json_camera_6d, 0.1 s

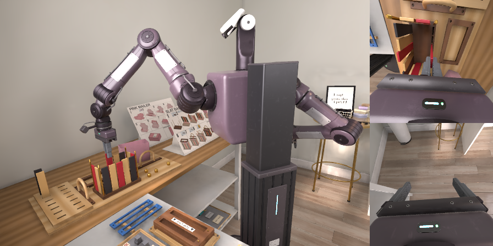R 639 137 1384, 44 53 73, 81 12 -58, 110. L -344 143 980, 6 96 27, -72 -15 67, 5. Base. Camera 542, -6 -96 -27
{"right": {"position": [0.639, 0.137, 1.384], "rotation": [0.389, -0.843, 0.372, 0.807, 0.117, -0.579], "gripper": 0.110}, "left": {"position": [-0.344, 0.143, 0.980], "rotation": [-0.686, 0.239, -0.687, -0.725, -0.147, 0.673], "gripper": 0.005}, "base": [0.000, 0.000, 0.000]}

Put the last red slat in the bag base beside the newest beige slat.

{"right": {"position": [0.639, 0.136, 1.384], "rotation": [0.390, -0.842, 0.372, 0.807, 0.118, -0.578], "gripper": 0.110}, "left": {"position": [-0.343, 0.145, 0.982], "rotation": [-0.687, 0.238, -0.687, -0.725, -0.147, 0.673], "gripper": 0.000}, "base": [0.000, 0.000, 0.000]}
